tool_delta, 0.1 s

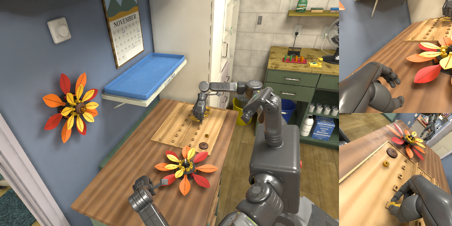R 157 880 1160, 1 100 1, -40 2 -91, 0, tips 15 36 124, 16 56 126, 6 44 66, -9 41 58, -21 40 53. L -138 856 621, 23 93 30, 45 17 -88, 26, tips 15 -26 124, 24 -68 126, 6 -67 125, -10 -40 66, -21 -39 60. Base. Camera 920, -4 57 82, 100 6 0

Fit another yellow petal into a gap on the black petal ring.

R500508479500500501500t501511496i502488496m500500498r499501498l500501499 L500500500500500500501t500500500i500500500m500500500r500500500l500500500 B500500500
